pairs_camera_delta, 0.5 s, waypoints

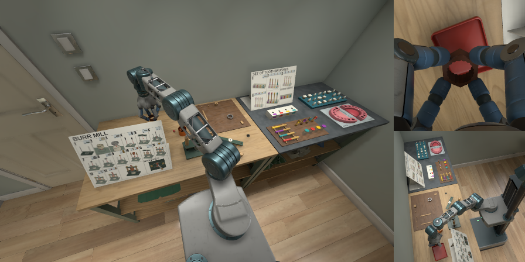R -280 -93 820, 0 65 76, -69 55 -47, 40, tips 0 -29 156, 30 0 157, 0 31 157, -29 0 157. Base. Head -15 50. Camera 1562, 0 -64 -76

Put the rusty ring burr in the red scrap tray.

position x=-40 y=+57 z=+50 rotation rx=+0.2 ry=-12.4 rz=-14.3 grip=-14 thumb thumb_x=+0 thumb_y=+11 thumb_z=-4 index index_x=-23 index_y=+2 index_z=-11 middle middle_x=-2 middle_y=-22 middle_z=-10 ring ring_x=+20 ring_y=+2 ring_z=-9 | base forward=+0 left=+0 turn_left=+0.0
